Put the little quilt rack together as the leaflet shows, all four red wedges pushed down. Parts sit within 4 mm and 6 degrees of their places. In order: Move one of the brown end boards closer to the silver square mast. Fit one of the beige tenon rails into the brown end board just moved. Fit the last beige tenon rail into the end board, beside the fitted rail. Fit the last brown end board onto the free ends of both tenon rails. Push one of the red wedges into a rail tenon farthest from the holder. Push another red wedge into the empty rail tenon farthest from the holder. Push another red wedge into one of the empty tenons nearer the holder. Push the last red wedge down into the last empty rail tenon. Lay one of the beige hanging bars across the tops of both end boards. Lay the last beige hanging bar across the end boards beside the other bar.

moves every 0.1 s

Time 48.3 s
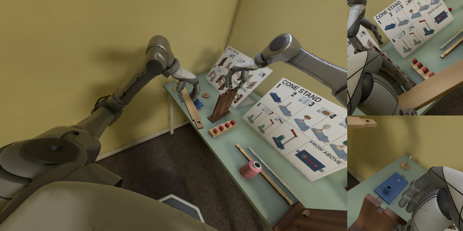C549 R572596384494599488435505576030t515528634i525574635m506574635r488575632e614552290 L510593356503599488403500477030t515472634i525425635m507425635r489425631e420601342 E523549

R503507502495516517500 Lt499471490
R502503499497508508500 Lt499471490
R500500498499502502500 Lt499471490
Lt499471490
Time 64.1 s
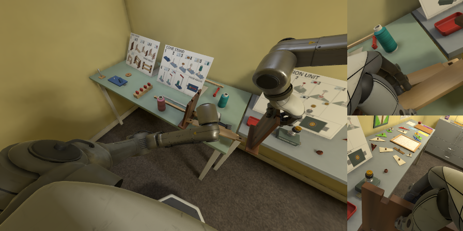C549 R592592328513596525587501451006t517539634i525561635m508561635r489562630e617508275 L550639347513599493453500412030t515472634i525426635m507425634r489425631e453630318 E523549

Rt504531486 L499498500t498471490
Rt504531487 L497501499501501502500t498471490
Rt504531487 L496505497502503505500t498471490
Rt504531487 L494509496503504507500t498471490
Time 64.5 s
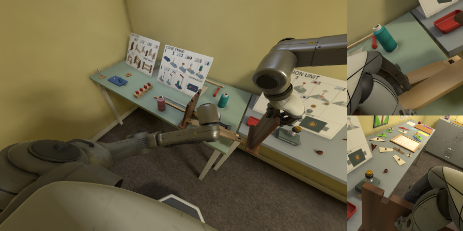C549 R592592328513596525587501451006t517539634i525561635m508561635r489562630e617508275 L549639347511599494452500412030t515472634i525426635m507425634r489425631e453630318 E523549

Rt504531487 L493511495504504508500t498471490
Rt504531486 L495508497503503505500t498471490
Rt504531486 Lt498471490
Rt504531486 Lt498471490
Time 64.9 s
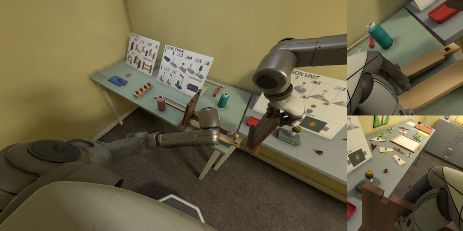C549 R592592328512596525587501451006t517539634i525561635m508561635r489562630e617508275 L547643346502600498448499415030t515472634i525426635m507425634r489425631e452629319 E523549

Rt504531487 Lt498471490
Rt504531487 L498499499t498471490
R501498501501500502500t504531486i497485493 L494499501t498471490
R502498502502501504500t504531486 L490498504500501501500t498471490
R502498502502501503500t504531486 L488498505t498471490
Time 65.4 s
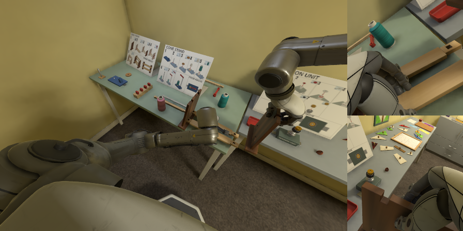C549 R593592329510596526587504451006t517539634i525561635m508561635r489562630e618508274 L545643347502600497447499415030t515472634i525426635m507425634r489425631e451629319 E523549

R500499500t504531486i497485494 L488498505500501500500t498471490
R499507499t504531487 L487499505501501500500t498471490
R498516499t504531487m498486493e498508507 L487498505t498471490
R498521499t504530486r500499500e497510509 L491497503499501499500t498471490
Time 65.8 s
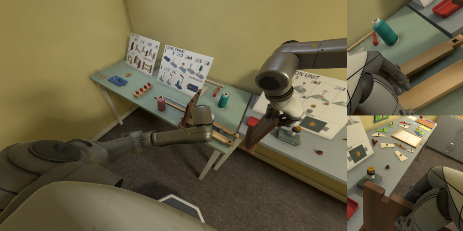C549 R593595329509596527587506451006t517539634i523562635m507561635r489561630e618510274 L540643349501600498446499416030t515472634i525426635m507425634r489425631e446629320 E523549

R499522499t504530486 L495495502498501497500t498471490e492498503
R499522499t504530486 L497494501497500496500t498471490
R499522499t504530487i499483493 L497494501497500496500t498471490
R499520499t504530487m499486492r500499500 L497494500497500495500t498470490
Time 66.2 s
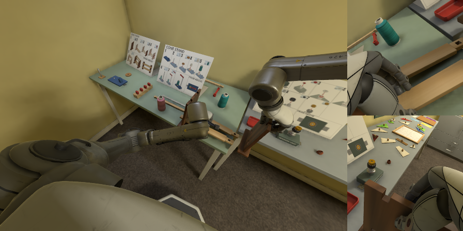C549 R593606329509596526587505451006t517540634i524562635m506561635r489561630e618515278 L539641350506600494446499416030t515472634i525426635m507425634r489425631e443629320 E523549

R500516499t504530487 L496494501497500495500t498470490m500507498
R499509498t504530486 L496494501497500496500t498471490
Rt504530487 L496494501498500496500t499471490
R498499500502498502500t504530487 L497493501498500495500t499471490
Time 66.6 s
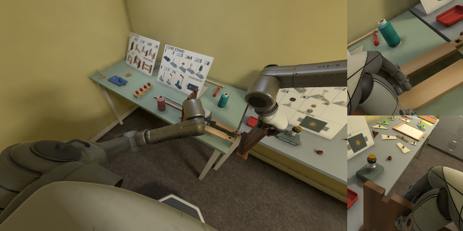C549 R593611329509596526587505451006t517539634i525562635m506561635r489561631e618518280 L538639350513599490445499416030t515472634i525426635m507425635r489425631e440630319 E523549

R498498501503497504500t504530487r500498500 L497492501497500495500t499470490
R498499501504497505500t504530487 L497492501497500496500t499470490
R498499501504497505500t504530487 L496492501497500496500t499471490
R498499501503496506500t504530487r500498499 Lt499471490
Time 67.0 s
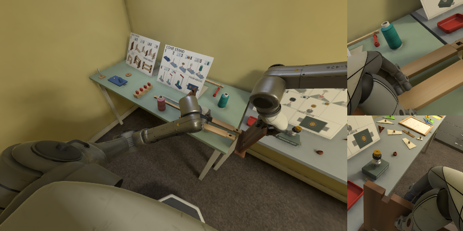C549 R592611330502595531588513455006t517539634i525562635m506561634r489561631e621518276 L537636351519597486445499416030t515472634i525426635m507425635r489425631e438630319 E523549

R497498501503496505500t504530486r500497499 Lt499471490
R498498500503498503500t504530486 Lt499470490
Rt504530486r500498499 Lt499470490
Rt504530486m500487493 L499498499t499470490
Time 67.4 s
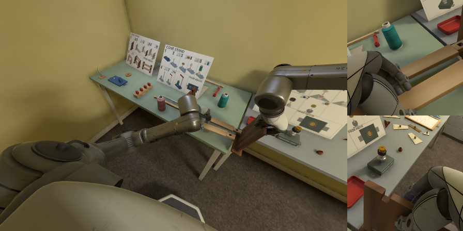C549 R591611331496594535589519458006t517539634i525562635m506561634r489560631e623519274 L537636351520597486445499416030t515472634i525426635m507425635r489425631e438630319 E523549

Rt504530487 Lt499471490
Rt504530487 Lt499470490
Rt504530487 Lt499470490
R499499499t504530486 Lt499470490
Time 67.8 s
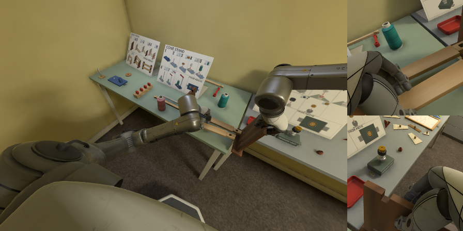C549 R591611331496594535589519458006t517539634i525562635m506561634r489561630e623519274 L537636351520597486445499416030t515472634i525426635m507425635r489425631e438630319 E523549

Rt504530486 L500498499t499470490
R500499499t503530486 Lt499470490
Rt503530487 Lt499470490
Rt503530487 Lt499470490
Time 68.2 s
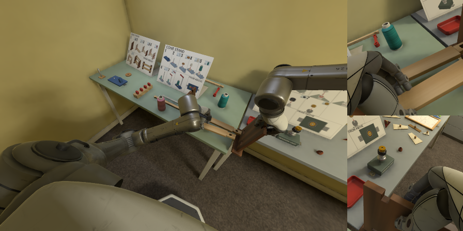C549 R592611331496594535589519458006t517539634i525562635m506561634r489561630e623519274 L537636351519597486445499416030t515472634i525426635m507425635r489425631e438630319 E523549

Rt503530487 Lt499470490
Rt503530487 Lt499470490
Rt503530486 Lt499470490
Rt503530486 Lt499470490
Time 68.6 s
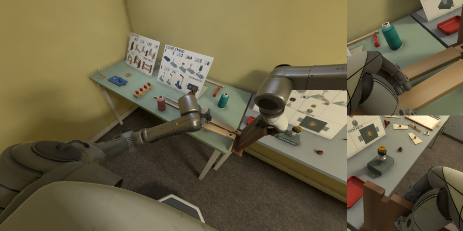C549 R592611331496594535589519458006t517539634i525562635m506561634r489561630e623519274 L537636351520597486445499416030t515472634i525426635m507425635r489425631e438630319 E523549

Rt503530486 Lt499470490
Rt503530487 Lt499470490r500506498
Rt503530487 Lt499470490
Rt503530487 Lt499470490
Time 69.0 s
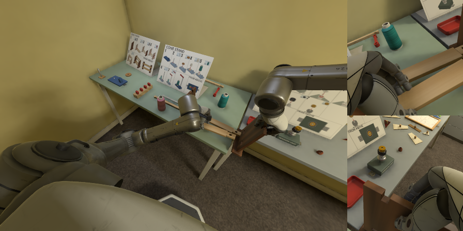C549 R592611331496594535589519458006t517539634i525562635m506561634r489561630e623519274 L537636351520597486445499416030t515472634i525426635m507425635r489425631e438630319 E523549

Rt503530487 Lt499470490r500505499
R498498498t503530487 Lt499470490
R495498495t503530487 Lt499470490
R491498492500501500500t503530487 Lt499470490
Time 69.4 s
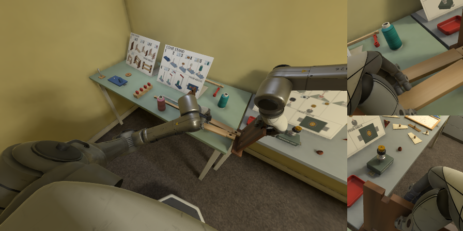C549 R590611330496594535589519458006t517539634i525562635m506561634r489561630e623519274 L537636351520597486445499416030t515472634i525426635m507425635r489425631e438630319 E523549

R489498490500502500500t503530487 Lt499470490
R489498489501502499500t503530487 Lt499470490
R489498489501502499500t503530487 Lt499470490
R489498490501502499500t503530487 Lt499470490
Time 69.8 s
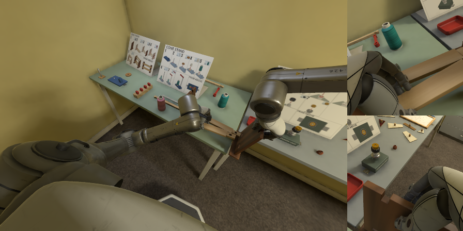C549 R587611326498593536588519456006t517539634i525562635m506561634r489560630e622518275 L537636351520597486445499416030t515472634i525426635m507425635r489425631e438630319 E523549

R493498494t503530487 Lt499470490
R497498497t503530487 Lt499470490
Rt503530487 Lt499470490
Rt503530487 Lt499470490
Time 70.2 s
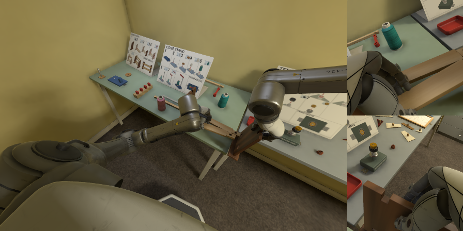C549 R585611325499593536588518455006t517539634i525562635m506561634r489560630e621518276 L537636351520597486445499416030t515472634i525426635m507425635r489425631e438630319 E523549

Rt503530487 Lt499470490
R497499498500502500500t503530487 Lt499470490
R495501496499503501500t503530487 Lt500470490
R495501497t503530487m500488494 Lt500470490
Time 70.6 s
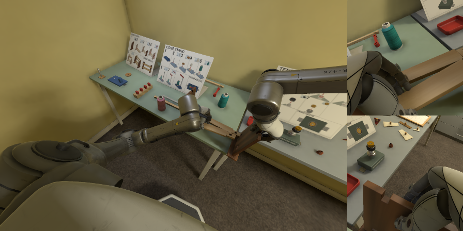C549 R584612324499594535586518453006t517539634i525562635m506561634r489560630e621519277 L537636351520597486445499416030t515472634i525426635m507425635r489425631e438630319 E523549

Rt503530487 Lt500470490
R497497500t503530487 Lt500470490
R495497502t503530487 Lt500470490r500506498
R494497502t503530487 Lt500470490
